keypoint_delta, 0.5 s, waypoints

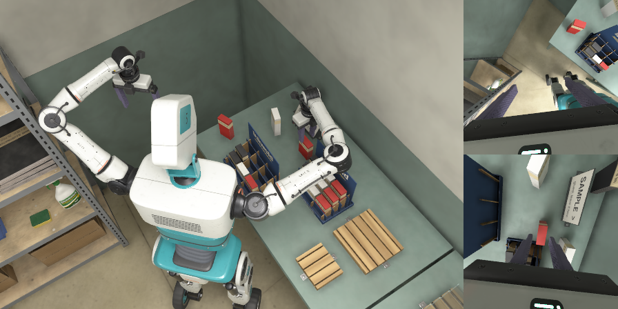R 188 1572 1064, 0 100 -1, 86 1 52, 44. L -444 1304 1052, 0 100 0, 97 0 -26, 128. Base. Camera 1716, -7 84 53, 100 8 0

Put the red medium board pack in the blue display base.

R501550500502501503502499503 L499500500 B500500500
